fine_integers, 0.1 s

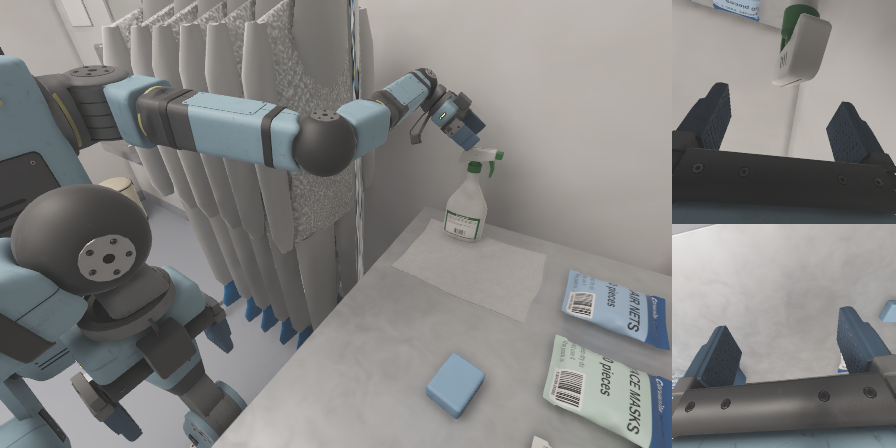R 504 84 1146, 0 0 -100, 0 100 0, 94. L 562 845 1153, 79 11 -61, -16 99 -2, 94. Camera 757 47 1447, -51 64 -58, 81 59 -6
50400,8395,114552,0,31410,3,9400,56202,84545,115258,-1850,22173,643,9400

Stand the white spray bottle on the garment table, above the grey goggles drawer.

50421,8372,114598,2,31413,-6,9400,56943,85758,115326,-897,21440,402,9400
